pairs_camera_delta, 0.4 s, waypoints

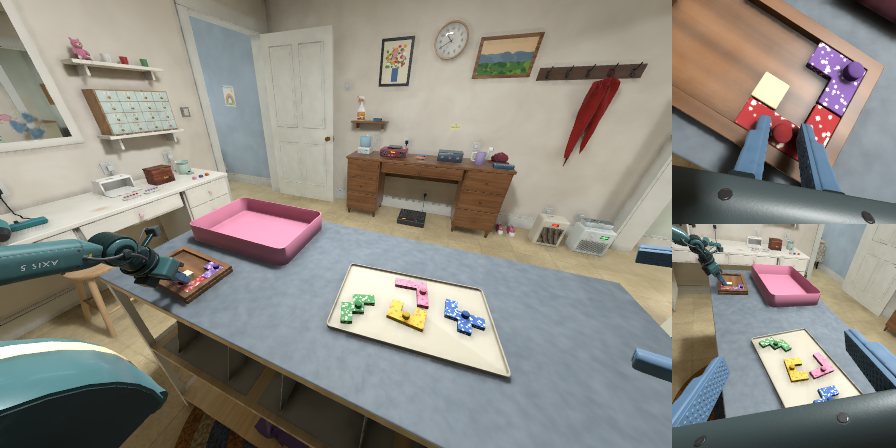R 294 73 206, -65 -10 75, 61 -67 43, 110. L -443 156 635, 6 51 86, 99 6 -11, 26. Base. Camera 487, 0 -88 -48

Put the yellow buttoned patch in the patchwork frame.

R: position x=+0 y=+0 z=+0 | L: position x=+8 y=-17 z=-11 rotation rx=+0.0 ry=+0.7 rz=+0.4 | base forward=+0 left=+0 turn_left=+0.0
